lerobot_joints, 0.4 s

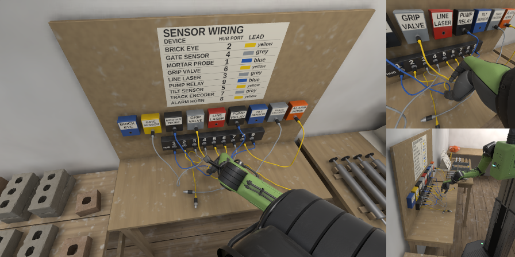R joints -22 37 127 -74 103, 398 -330 992, 42 25 -87, 36 -93 -9, 15, tips 15 26 124, 15 68 125, 7 43 74, -10 40 66. Torso joints 868. Base. Head -34 46. Camera 116 -46 1625, 58 -39 -72, -56 -83 0
{"j1.pos": -22.1, "j2.pos": 36.6, "j3.pos": 126.9, "j4.pos": -74.2, "j5.pos": 103.2, "grip.pos": 16, "thumb_x.pos": 14.7, "thumb_y.pos": 25.7, "thumb_z.pos": 124.2, "index_x.pos": 14.9, "index_y.pos": 68.5, "index_z.pos": 125.5, "middle_x.pos": 6.5, "middle_y.pos": 43.1, "middle_z.pos": 73.6, "ring_x.pos": -9.9, "ring_y.pos": 40.3, "ring_z.pos": 66.0, "t1.pos": 868.2, "forward.pos": 0.0, "left.pos": 0.0, "turn_left.pos": 0.0, "pan.pos": -34.3, "tilt.pos": 45.8}

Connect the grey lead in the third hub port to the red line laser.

{"j1.pos": -26.1, "j2.pos": 25.5, "j3.pos": 116.9, "j4.pos": -50.2, "j5.pos": 85.6, "grip.pos": 16, "thumb_x.pos": 14.0, "thumb_y.pos": 25.2, "thumb_z.pos": 123.8, "index_x.pos": 15.2, "index_y.pos": 68.9, "index_z.pos": 124.9, "middle_x.pos": 6.5, "middle_y.pos": 43.3, "middle_z.pos": 73.9, "ring_x.pos": -9.9, "ring_y.pos": 40.4, "ring_z.pos": 65.8, "t1.pos": 868.2, "forward.pos": 0.0, "left.pos": 0.0, "turn_left.pos": 0.0, "pan.pos": -34.3, "tilt.pos": 45.8}
